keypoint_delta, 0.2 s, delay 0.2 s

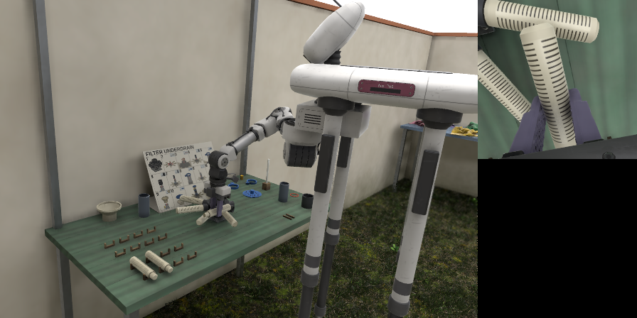R -54 634 1383, -1 100 0, 72 0 -69, 26. Base. Camera 744, 2 28 96, 100 -6 0

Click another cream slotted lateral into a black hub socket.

R569490571529500504476500497 B500500500
